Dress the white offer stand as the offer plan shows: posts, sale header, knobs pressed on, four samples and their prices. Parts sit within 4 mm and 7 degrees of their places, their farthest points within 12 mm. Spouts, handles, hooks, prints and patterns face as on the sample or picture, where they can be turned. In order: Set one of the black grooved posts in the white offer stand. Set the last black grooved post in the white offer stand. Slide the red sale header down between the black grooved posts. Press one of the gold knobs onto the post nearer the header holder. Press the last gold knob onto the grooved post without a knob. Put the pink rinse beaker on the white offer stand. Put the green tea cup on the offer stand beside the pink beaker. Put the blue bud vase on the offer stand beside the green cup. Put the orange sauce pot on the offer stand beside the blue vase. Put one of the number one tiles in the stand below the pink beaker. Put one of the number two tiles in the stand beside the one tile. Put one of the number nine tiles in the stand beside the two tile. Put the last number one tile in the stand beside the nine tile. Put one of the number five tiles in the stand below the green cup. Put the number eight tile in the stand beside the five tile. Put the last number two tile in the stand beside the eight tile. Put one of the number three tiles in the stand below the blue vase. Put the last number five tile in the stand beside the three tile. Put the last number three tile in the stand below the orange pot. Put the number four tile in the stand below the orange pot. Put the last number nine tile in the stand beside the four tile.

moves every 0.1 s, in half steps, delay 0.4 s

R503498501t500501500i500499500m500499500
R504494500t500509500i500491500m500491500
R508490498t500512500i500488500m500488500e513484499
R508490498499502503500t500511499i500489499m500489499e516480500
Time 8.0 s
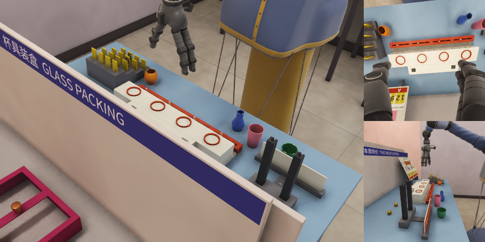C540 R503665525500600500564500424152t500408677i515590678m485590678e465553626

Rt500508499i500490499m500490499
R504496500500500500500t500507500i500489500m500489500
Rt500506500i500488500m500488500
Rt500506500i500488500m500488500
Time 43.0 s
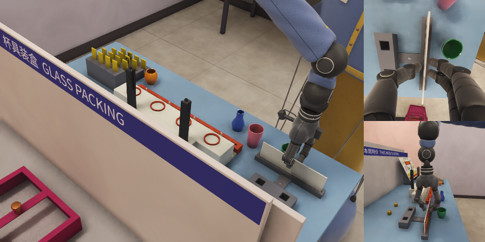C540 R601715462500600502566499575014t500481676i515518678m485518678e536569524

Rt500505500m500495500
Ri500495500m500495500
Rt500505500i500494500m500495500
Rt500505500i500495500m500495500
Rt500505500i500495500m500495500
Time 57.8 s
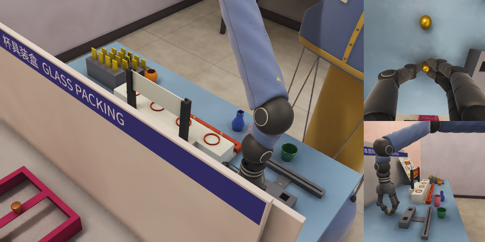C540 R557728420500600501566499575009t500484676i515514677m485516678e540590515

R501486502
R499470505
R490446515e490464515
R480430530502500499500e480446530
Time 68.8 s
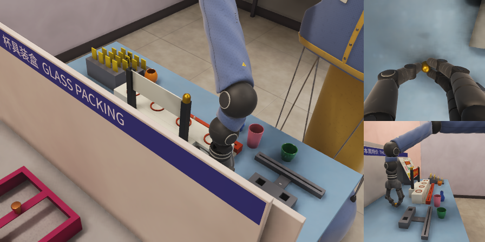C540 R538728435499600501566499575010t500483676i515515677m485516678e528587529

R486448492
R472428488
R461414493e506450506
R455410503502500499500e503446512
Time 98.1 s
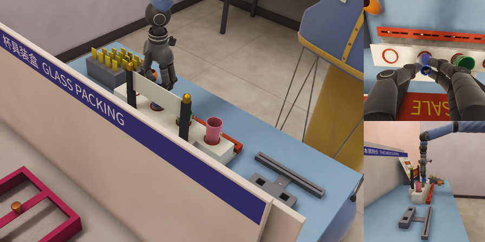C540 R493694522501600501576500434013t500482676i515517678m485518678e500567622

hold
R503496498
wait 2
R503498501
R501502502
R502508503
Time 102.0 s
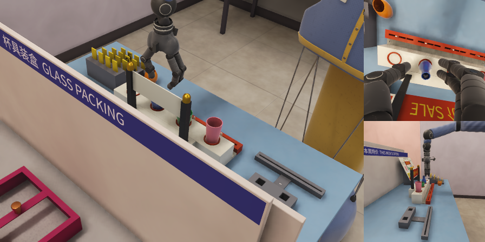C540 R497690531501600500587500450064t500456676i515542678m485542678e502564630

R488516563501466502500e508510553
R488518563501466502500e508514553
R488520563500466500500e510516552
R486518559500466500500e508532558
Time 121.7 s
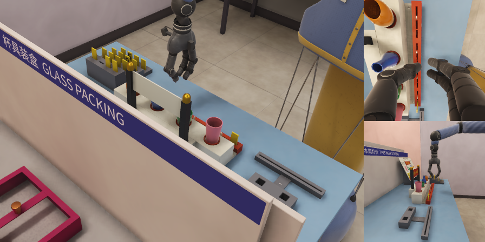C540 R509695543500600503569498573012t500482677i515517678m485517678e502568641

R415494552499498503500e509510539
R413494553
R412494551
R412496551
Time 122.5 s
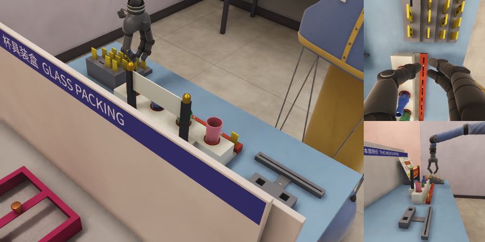C540 R470693568501600502567498574012t500482677i515517678m485517678e507571662

R413500549
R420502545499498503500
R428504540
R449506528
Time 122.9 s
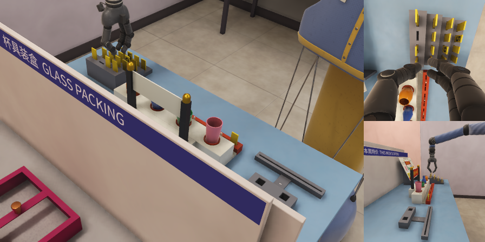C540 R450693579501600502567498575012t500482677i515517678m485517678e507572664

R471506514
R490502503
hold
hold
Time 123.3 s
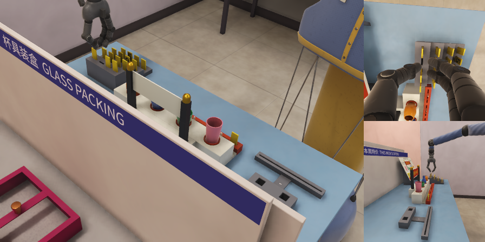C540 R432694590501600501566498575012t500482677i515517678m485517678e506574662

hold
hold
hold
R502508499e494504485
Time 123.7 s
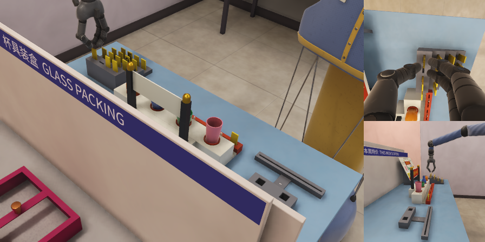C540 R428695592500600501566499575012t500482677i515517678m485517678e505575661

R502520499
R502526499
R503526501t500504500i500495500m500496500
R503516501t500505500i500494500
Rt500505500i500494500m500495500e495520496
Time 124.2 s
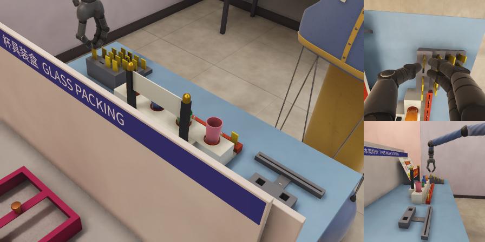C540 R428696592500600501566499575012t500482677i515517678m485517678e505574660

R503496501t500505500i500494499m500495500e495524499
Rt500505500i500495499m500495500e495524499
R502496499500500500500t500501500i500498500m500499500
R504494500t500504497i500496498m500498498
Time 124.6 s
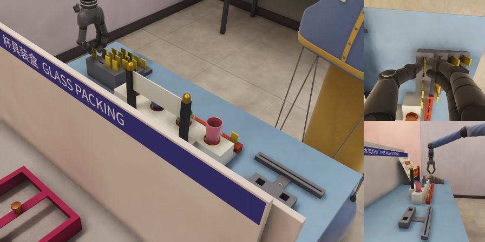C540 R427702592500600502566499575007t500485677i515514679m485514678e504577660

R503482498t500508496i500493497m500495497
R503468498t500511495i500491496m500493497
R507450496t500510496i500492497
R514438492498500501500
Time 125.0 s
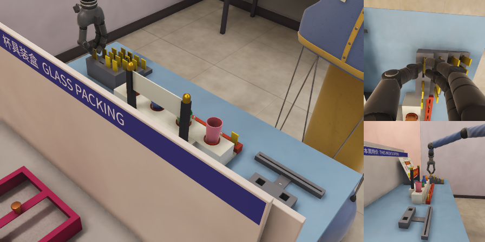C540 R427702592500600501566499575001t500487678i515511679m485512679e504580661

R528436484
R544442472498500501500e510472508
R563454456498500504500e510472508
R577464446498500504500e509480511
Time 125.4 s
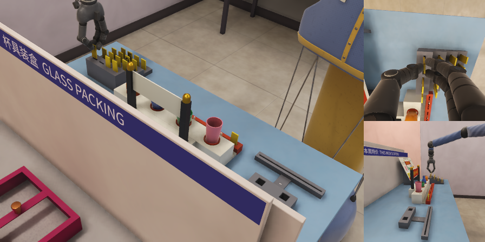C540 R428696592500600501566499575000t500488676i515510678m485511678e505578662

R588476440497500502500e505492509
R591484438496500500500e502498503
R592494439496498500500e500502500
R591496438497498502500e497504495
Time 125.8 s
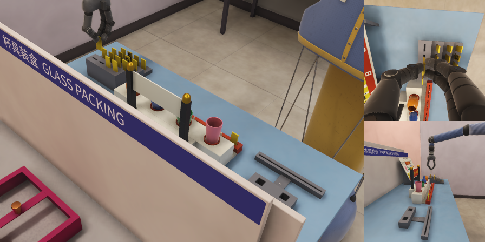C540 R436685585498600500566502575000t500488676i515510678m485511678e508571666

R592500435497500502500e495504491
R593506437496500500500e493504483
R591508438496500500500e491502477
R591510438495500503500e490504476
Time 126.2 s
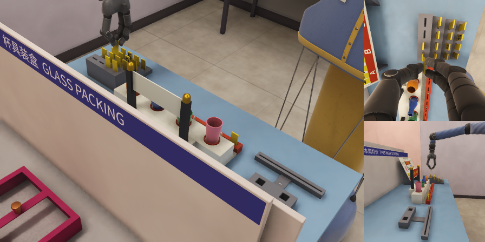C540 R455681572496600497565505575000t500488676i515510678m485511678e509569668

R591514438e487506470
R591514438496500500500e487504461
R589514439496500500500
R589518439495500503500
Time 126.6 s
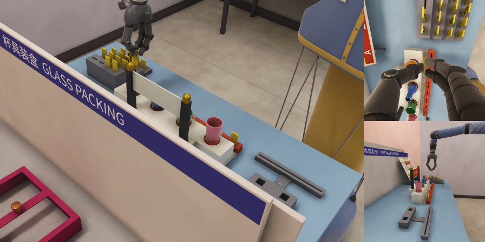C540 R474683558493600495565508575000t500488676i515510678m485511678e508568664

R590518440495500503500
R592518439e485504435
R589520439497500502500e485502427
R588522437495500503500e487508422
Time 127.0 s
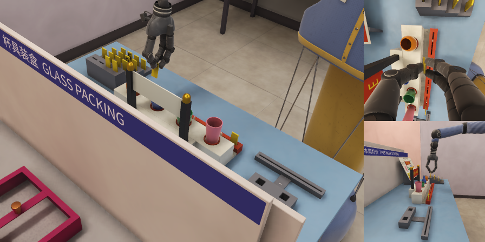C540 R493686544491599492565512575000t500488676i515510678m485511678e505568654

R590524440495500503500e489510421
R590524440e491510413
R588524440497498502500e493514409
R588528440495498503500e496518405
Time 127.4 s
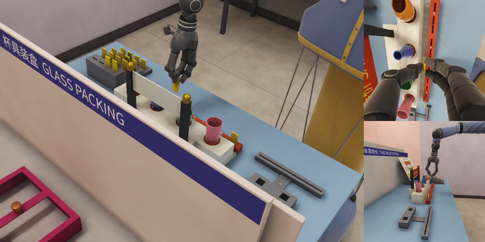C540 R512691531488599489565516574000t500488676i515510678m485511678e501568639

R586528441495500503500e499520403
R589530441497500502500e504524396
R582532445497500502500e509526400
R572530453497500502500e512526410
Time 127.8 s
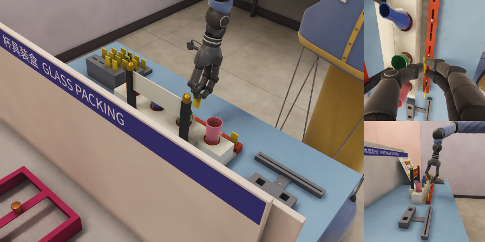C540 R533698516486598486564520574000t500488676i515510678m485511678e499570612

R553524467497500502500e509522437
R531516482
R514508492
hold
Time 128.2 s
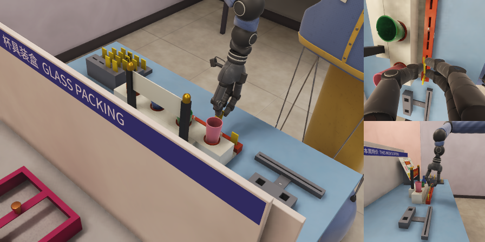C540 R549704504484597484564523574000t500488676i515510678m485511678e501573593

hold
hold
hold
R502502499498502501500
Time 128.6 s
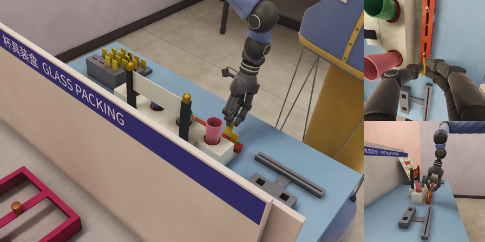C540 R556709499483597483564524573000t500488676i515510678m485511678e503576582

R503508501498504501500
R503510501500506500500
R502508499500506500500
R503508498498506501500
R504510500
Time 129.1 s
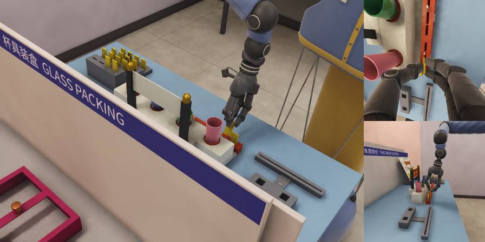C540 R556709499483597482564525573000t500488676i515510678m485511678e502577582

R504510500
R502508499
R501506497
R497502495
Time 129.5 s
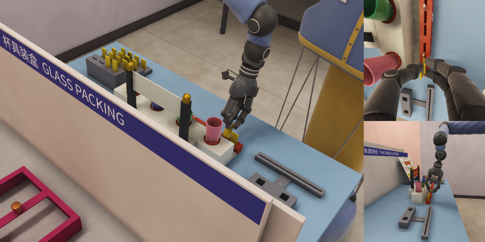C540 R556711499482597482567526570000t500488676i515510678m485511678e502579581

R496500493
R495500491
R495502491
R498504492
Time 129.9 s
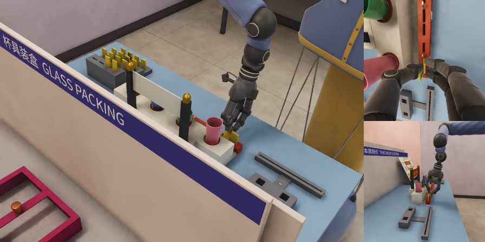C540 R556714499482597482567526569000t500488676i515510678m485511678e502581580

R499506494
R500506496
hold
hold
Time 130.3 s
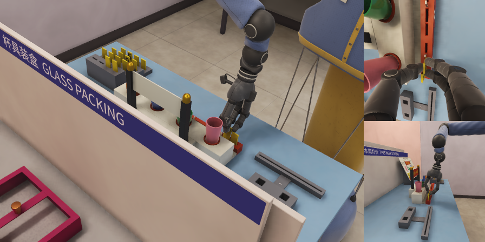C540 R554714497482597482567526569000t500488677i515510678m485511678e502582580

R502498499
hold
Rt500505498i500496499m500496499
R502496499500500500500t500501500i500499500m500499500
